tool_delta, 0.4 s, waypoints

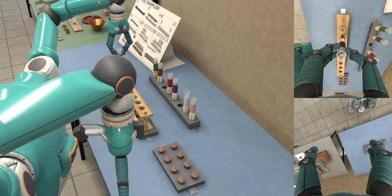R -57 512 446, 0 100 0, -11 0 99, 126, tips 0 -75 146, 12 74 147, -12 74 147. L -121 630 1207, 0 100 -1, 92 0 40, 12, tips 0 14 145, 12 -14 146, -12 -16 146. Base. Camera 856, -1 58 81, 100 1 0

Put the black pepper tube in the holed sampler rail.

L501499538502499500488t500489495i500510496m500510496 B500500500
